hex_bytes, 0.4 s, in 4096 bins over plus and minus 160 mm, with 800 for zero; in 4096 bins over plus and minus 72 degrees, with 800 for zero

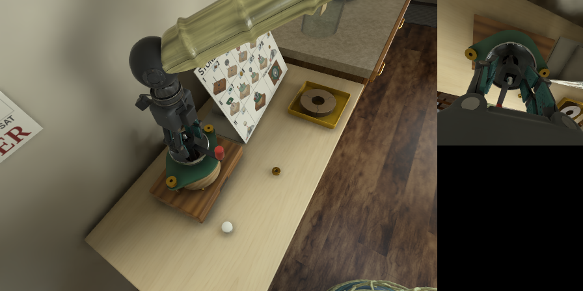R -138 478 358, 1 100 0, 51 0 86, 54. Camera 675, -9 82 57, 99 12 0

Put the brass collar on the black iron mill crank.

7FF802711800800800846
